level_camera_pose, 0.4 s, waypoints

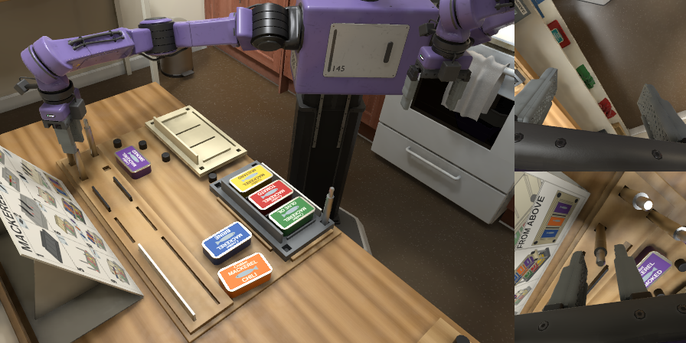R -405 625 779, 0 100 0, 8 0 100, 34. L 403 499 805, 0 100 0, 100 0 4, 94. Base. Camera 757, 3 67 74, 100 -4 0
R399656445500600500508500600034 L601625451500600500600500504094 B500500500

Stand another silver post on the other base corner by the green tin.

R398664445499600500507500600034
